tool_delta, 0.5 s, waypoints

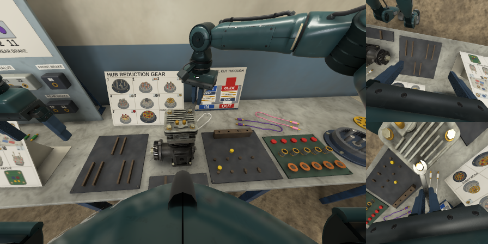R 54 285 394, 0 100 0, -89 0 46, 10. L -357 244 190, 0 100 0, -100 0 0, 110. Base. Head 0 46. Camera 1323, 0 72 70, 100 0 0

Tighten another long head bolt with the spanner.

R505476500501500545490 L499500500500500499500 B500500500 E499499
